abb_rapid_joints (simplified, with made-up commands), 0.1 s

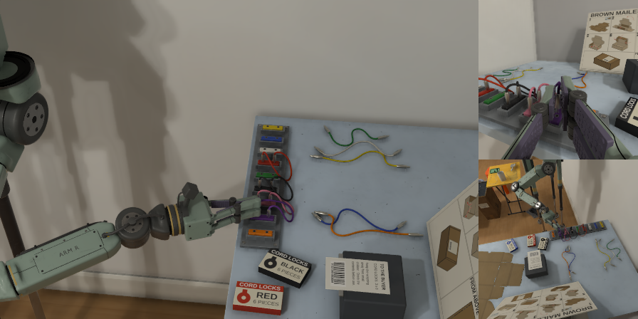R joints 117 62 -112 135 -8 -13 -116, 699 -143 60, 98 17 0, 17 -98 -1, 7. Torso joints 604. Base. Camera 573 -1135 1015, 8 76 -64, 100 -10 0
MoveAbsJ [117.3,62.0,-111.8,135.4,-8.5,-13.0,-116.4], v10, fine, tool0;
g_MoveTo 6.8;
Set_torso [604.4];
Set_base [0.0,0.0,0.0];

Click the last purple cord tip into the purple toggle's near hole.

MoveAbsJ [117.8,61.1,-112.8,134.7,-9.3,-12.2,-116.7], v40, fine, tool0;
g_MoveTo 0.0;
Set_base [0.0,-0.1,0.0];
